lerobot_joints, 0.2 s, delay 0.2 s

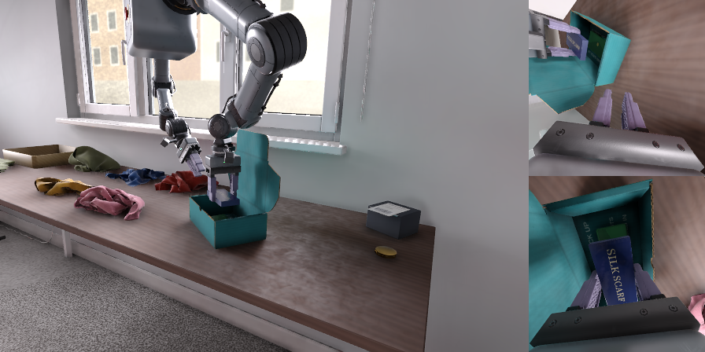R joints 32 58 -99 125 -46 -56 43, 136 -223 108, 0 0 -100, -100 -6 0, 57. L joints 8 51 -97 119 17 -24 100, 124 26 132, 25 -68 -69, -21 66 -72, 22. Torso joints 574. Base. Camera -150 -1093 387, 42 88 -23, 90 -43 4
{"right_j1.pos": 31.5, "right_j2.pos": 57.5, "right_j3.pos": -99.0, "right_j4.pos": 124.9, "right_j5.pos": -46.1, "right_j6.pos": -56.1, "right_j7.pos": 42.7, "right_grip.pos": 60, "left_j1.pos": 7.8, "left_j2.pos": 50.5, "left_j3.pos": -97.1, "left_j4.pos": 118.9, "left_j5.pos": 17.2, "left_j6.pos": -24.0, "left_j7.pos": 100.4, "left_grip.pos": 23, "t1.pos": 573.7, "forward.pos": 0.0, "left.pos": 0.0, "turn_left.pos": 0.0}

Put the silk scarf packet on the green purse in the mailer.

{"right_j1.pos": 30.5, "right_j2.pos": 54.7, "right_j3.pos": -103.3, "right_j4.pos": 116.5, "right_j5.pos": -33.8, "right_j6.pos": -53.4, "right_j7.pos": 33.0, "right_grip.pos": 58, "left_j1.pos": 7.8, "left_j2.pos": 50.6, "left_j3.pos": -97.1, "left_j4.pos": 119.0, "left_j5.pos": 17.2, "left_j6.pos": -24.1, "left_j7.pos": 100.4, "left_grip.pos": 23, "t1.pos": 573.4, "forward.pos": 0.0, "left.pos": 0.0, "turn_left.pos": 0.0}
